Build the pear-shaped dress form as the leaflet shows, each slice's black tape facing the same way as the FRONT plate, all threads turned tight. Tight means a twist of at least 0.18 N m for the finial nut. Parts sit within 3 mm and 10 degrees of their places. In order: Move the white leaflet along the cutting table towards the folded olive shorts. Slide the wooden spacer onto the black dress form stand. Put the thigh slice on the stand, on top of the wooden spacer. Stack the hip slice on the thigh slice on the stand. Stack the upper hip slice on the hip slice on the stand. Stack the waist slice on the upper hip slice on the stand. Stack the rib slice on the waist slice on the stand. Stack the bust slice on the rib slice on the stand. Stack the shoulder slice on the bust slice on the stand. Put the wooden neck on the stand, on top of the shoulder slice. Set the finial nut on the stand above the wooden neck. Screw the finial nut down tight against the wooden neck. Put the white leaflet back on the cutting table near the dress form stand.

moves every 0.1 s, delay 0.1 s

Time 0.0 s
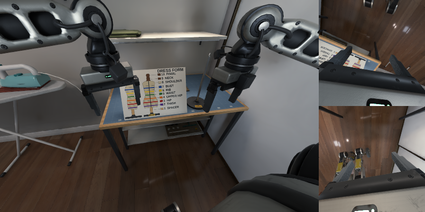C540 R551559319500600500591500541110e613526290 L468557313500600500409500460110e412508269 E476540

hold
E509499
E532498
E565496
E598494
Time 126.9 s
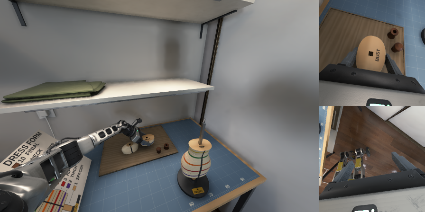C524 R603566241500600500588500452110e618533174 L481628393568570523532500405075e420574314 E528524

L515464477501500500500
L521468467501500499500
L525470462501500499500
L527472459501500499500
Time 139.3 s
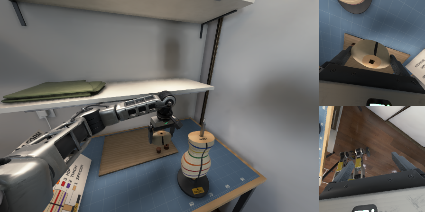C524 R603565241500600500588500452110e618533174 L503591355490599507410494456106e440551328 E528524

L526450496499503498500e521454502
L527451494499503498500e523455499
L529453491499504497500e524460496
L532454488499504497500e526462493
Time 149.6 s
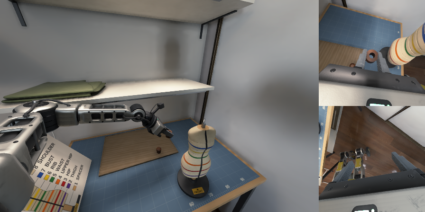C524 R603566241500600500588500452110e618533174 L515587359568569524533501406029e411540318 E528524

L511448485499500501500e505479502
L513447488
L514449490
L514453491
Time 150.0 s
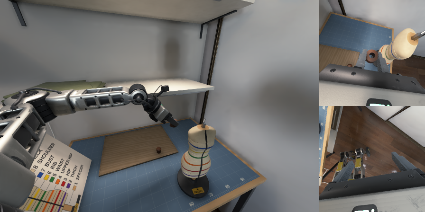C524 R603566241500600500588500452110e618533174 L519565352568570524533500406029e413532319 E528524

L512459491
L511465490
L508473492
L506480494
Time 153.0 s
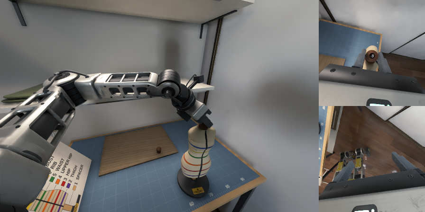C524 R603565241500600500588500452110e618533174 L543556334568570523533500406049e434522326 E528524

hold
L500500500
hold
hold
L493493497
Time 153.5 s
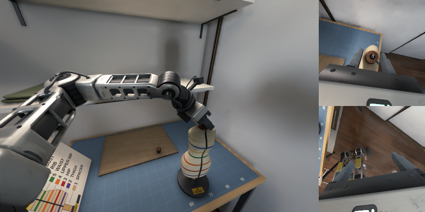C524 R603565241500600500588500452110e618533174 L543557334568570523533500406050e435523326 E528524

L485485495
L478477493e479490491
L473476493500501501500
L467493501502502508500
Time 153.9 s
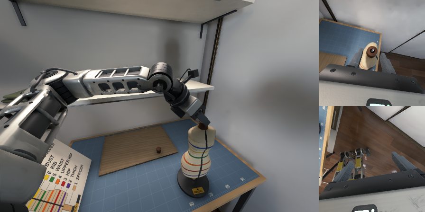C524 R603565241500600500588500452110e618533174 L536550331568570523533500405050e429521324 E528524

L462515512503504516506
L462532521502506522500
L465540526502508526500
L471546527501509527500
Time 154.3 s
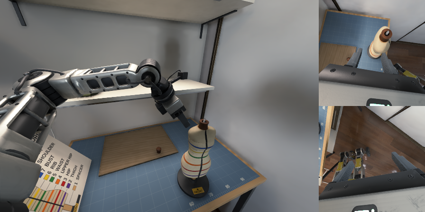C524 R603565241500600500588500452110e618533174 L521557337550584522524510404056e422521321 E528524

L478547528501508526500
L483549528501508523500e525504510
L487550527501508521500e526506510
L489550526501507518500e527510510
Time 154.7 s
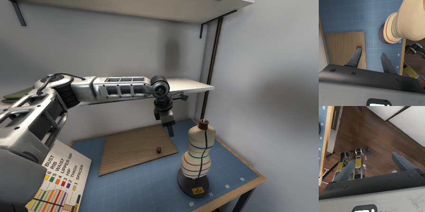C524 R603565241500600500588500452110e618533174 L512578349520596518506517402056e429524324 E528524

L490549525500507516500e525515509
L489548526499508513500e521517507
L488547527497509510500e519519506
L488544529495508506500
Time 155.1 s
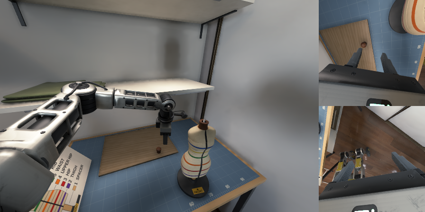C524 R603566241500600500588500452110e618533174 L507599360500599516491516402056e439529328 E528524

L487541528493506503500
L488535525492505500500
L489527521493503498500
L491520516495502497500
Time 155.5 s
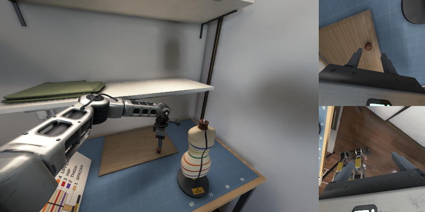C524 R603566241500600500588500452110e618533174 L502615372497600505482505402056e446539330 E528524

L493515512496501497500
L496508507
hold
hold
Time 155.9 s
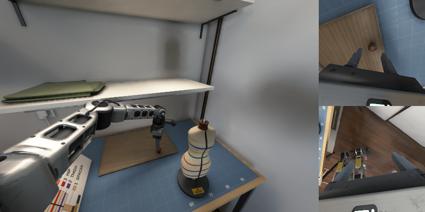C524 R603566241500600500588500452110e618533174 L499621376500600500481500402056e448545330 E528524

hold
hold
L500510500
L500521500
L500528500
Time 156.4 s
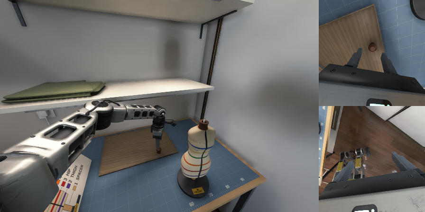C524 R603566241500600500588500452110e618533174 L499622376500600501481501402056e448545330 E528524

L501528500
L500524500
L500517500
L500508500
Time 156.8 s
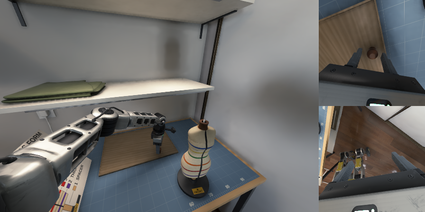C524 R603566241500600500588500452110e618533174 L500633376500600500481500402056e452552329 E528524

L501502500500500500500
hold
L500500500500500500460
L500500500500500500460
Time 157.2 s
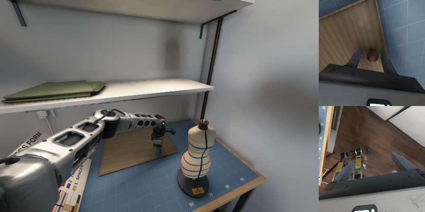C524 R603566241500600500588500452110e618533174 L500636376500600500481500402056e453553329 E528524

L500500500500500500460
L500500500500500500490
L500500500500500500490
L500500500500500500490
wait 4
L500493500
L500484500
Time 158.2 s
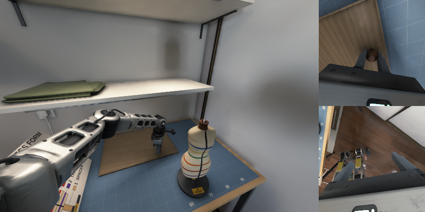C524 R603566241500600500588500452110e618533174 L500635376500600500481500402030e452553329 E528524

L500475501
L501470500500499500500
L504465493500494501500
L506464483501488503500
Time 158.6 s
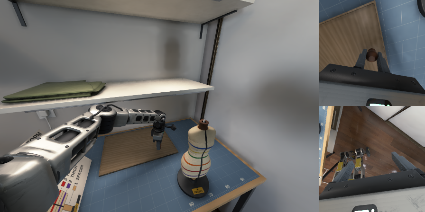C524 R603566241500600500588500452110e618533174 L500626376500600501481501402030e450548329 E528524

L509471472502481505500
L511479466502476505500e499480500
L511481466501473505500e503482500
L510478470500473503500e502482499
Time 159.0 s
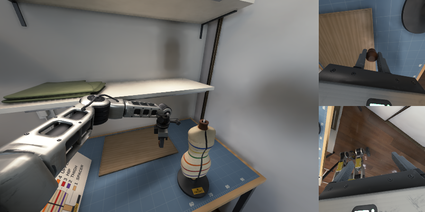C524 R603566241500600500588500452110e618533174 L503614366494600503507503400030e447539330 E528524

L509472475500473502500e501485499
L508465480501472500500e498482498
L506459484501472499500
L505455486501473498500
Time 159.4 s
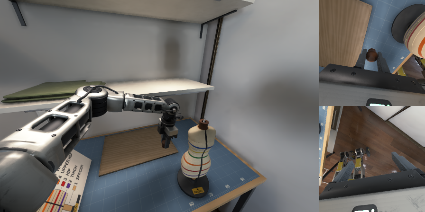C524 R603565241500600500588500452110e618533174 L507601354491600501545505411030e447531329 E528524

L504452487501473498500
L504450487501473497500
L507451486501473497500
L511454484501473497500
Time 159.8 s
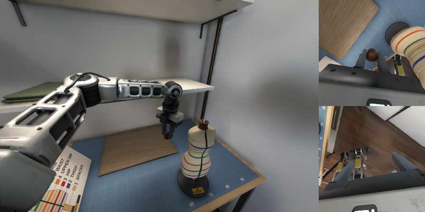C524 R603566241500600500588500452110e618533174 L509581348494600499577504436030e444522327 E528524

L516457482501473498500
L520460480501473498500e514475492
L524462479500473498500
L526465478500473499500
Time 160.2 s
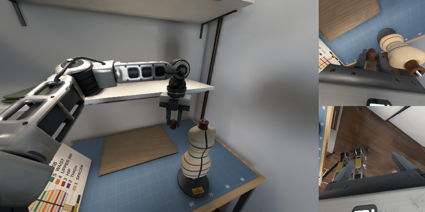C524 R603565241500600500588500452110e618533174 L515562341498600500596501471030e446512324 E528524

L529469479500474499500
L530473482500475499500
L528479486500478500500
L524484489500482500500
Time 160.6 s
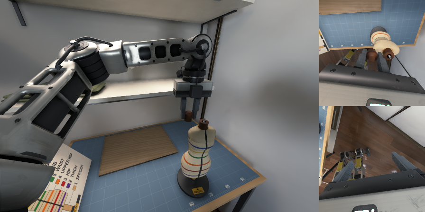C524 R603565241500600500588500452110e618533174 L527548332500600499600500510030e457504320 E528524

L519489493500486500500
L514491495501490500500
L508495498501495500500
hold
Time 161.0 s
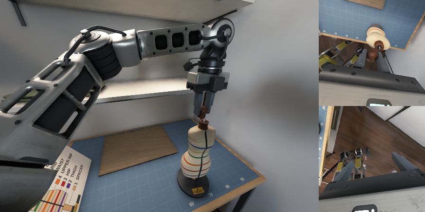C524 R603565241500600500588500452110e618533174 L536542328500600500595500532030e467500316 E528524

hold
hold
hold
L505500506
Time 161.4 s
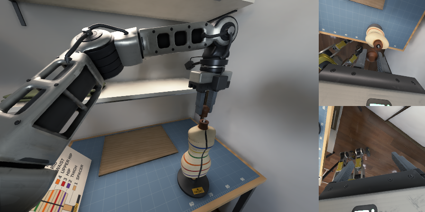C524 R603565241500600500588500452110e618533174 L537542328500600500595500532030e467500316 E528524

L510500512
L511504512
L508507509
L504508505
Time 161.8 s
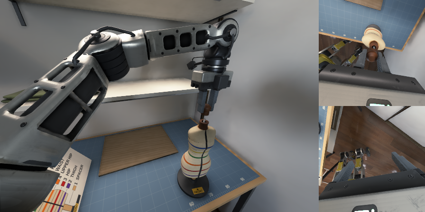C524 R603565241500600500588500452110e617533174 L540543332500600500595500532030e471501316 E528524

L502508503
L501508501
L500508500
L500508500
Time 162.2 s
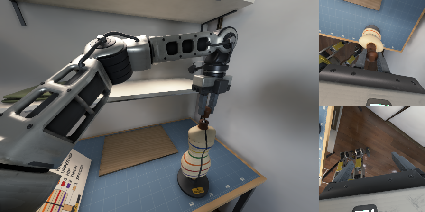C524 R603565241500600500588500452110e618533174 L541547333500600500595500532030e472503317 E528524

L500508500
L500509500
L500511500
L500512500
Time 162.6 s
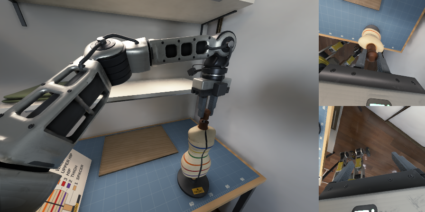C524 R603565241500600500588500452110e618533174 L541548334501600501595499532030e471504318 E528524

L500512500499504501500
L501512500499523501500
L501512500499543502500
L501512500500554502500
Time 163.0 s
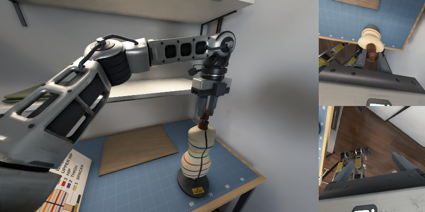C524 R603566241500600500588500452110e618533174 L541548334501600500599499511030e472505318 E528524

L500512501500556501500
L500512501499557501500e500509505
L501503502500556500500
L501503501500556500500
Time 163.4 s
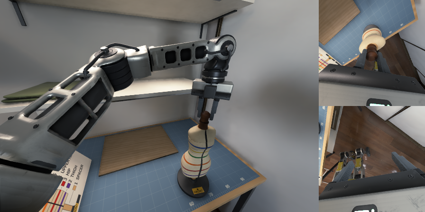C524 R603565241500600500588500452110e618533174 L541550333500600500582500443030e472508319 E528524

L501503502500556500500
L501502502500556500500
L501502502500555500500
L501502502500555500500
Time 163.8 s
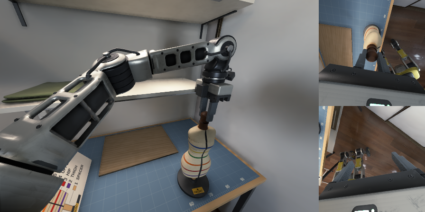C524 R603565241500600500588500452110e618533174 L541550333500600500514500401030e472511321 E528524

L500502501500556500500
L500502501500556500500
L500502501500556501500
L500502502500556501500
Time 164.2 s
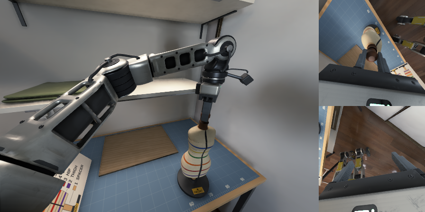C524 R603565241500600500588500452110e618533174 L541550333500600500438500422030e472514322 E528524

L500502502500555500500e501503501
L500502502500555500500
L500502502500556501500e501497499
L500502502500556501500
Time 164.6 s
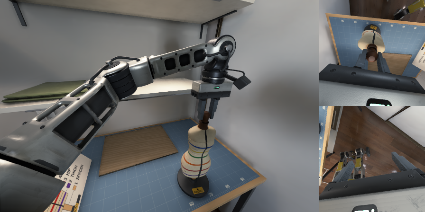C524 R603565241500600500588500452110e618533174 L541550333500600500400500492030e472515323 E528524

L500502502500556500500e500500500
L500502502501556500500
L500502502501552501500
L501502502501533501500
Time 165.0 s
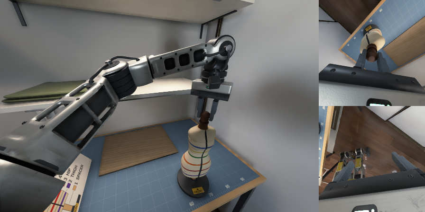C524 R603565241500600500588500452110e618533174 L541550332500600500426501567030e472515323 E528524

hold
L501502502501502500500
hold
L501502502501500500516
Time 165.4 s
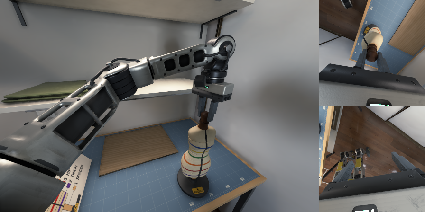C524 R603565241500600500588500452110e618533174 L541550333500600500449501586030e472516323 E528524

hold
hold
hold
L500499500500500500500
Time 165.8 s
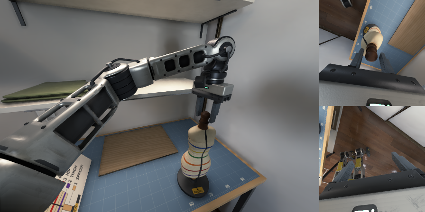C524 R603565241500600500588500452110e618533174 L541551333500600500449500586046e472516323 E528524

hold
hold
hold
L500500500500479500500
L500500500500457500500
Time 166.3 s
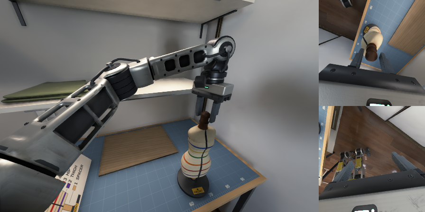C524 R603565241500600500588500452110e618533174 L541551333500600500449500586046e472516323 E528524

L500500500500448500500
L500500500500447500500
L500500500500447500500e498493498
L500500500500448500500
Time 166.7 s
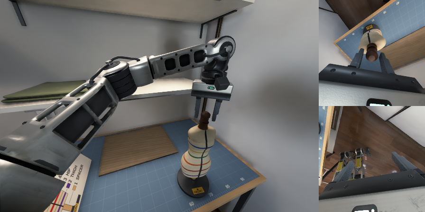C524 R603565241500600500588500452110e618533174 L541551333500600500406500533046e472514322 E528524

L500500500500448500500
L500500500500447500500
L500500500500447500500
L500500500500448500500
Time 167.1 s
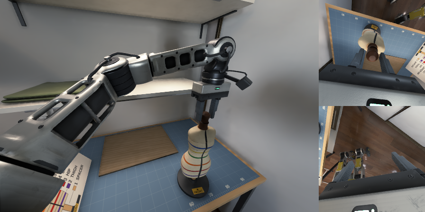C524 R603566241500600500588500452110e618533174 L541551333500600500409500457046e472512321 E528524

L500500500501448500500e498492497
L500500500501448500500
L500500500500447499500
L500500500500447499500
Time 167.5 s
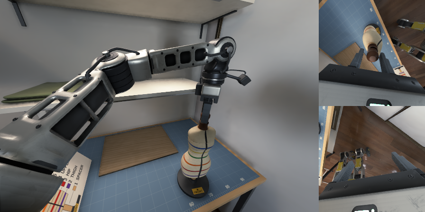C524 R603566241500600500588500452110e618533174 L541551333499600500465500406046e472510320 E528524

L499500500500448500500
L500500500500448500500e500491495
L500500500500447500500
L500500500500447500500
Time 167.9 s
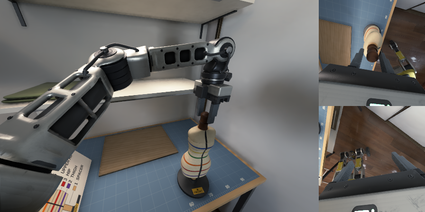C524 R603566241500600500588500452110e618533174 L541551333500600500541500409046e471507319 E528524

L500500500500448500500
L500500500500448500500
L500500500501448500500
L500500500501447500500
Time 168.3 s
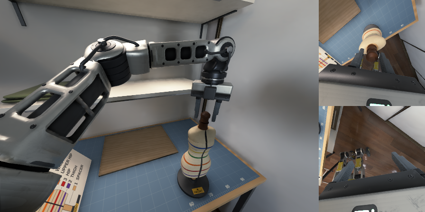C524 R603565241500600500588500452110e618533174 L541551333500600500593500463046e471504317 E528524

L500500500500447500500e501490493
L500499500500448500500
L500500500500448500500
L500500500500448500500
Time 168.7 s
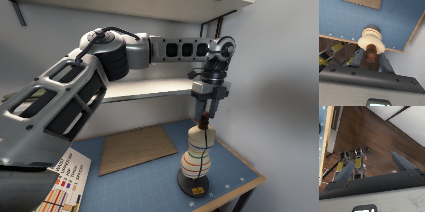C524 R603565241500600500588500452110e618533174 L541551333500600500592500539046e471500315 E528524

L500500500500447500500
L500499500500451500500
L501499500500469500500
L502498501500489500484
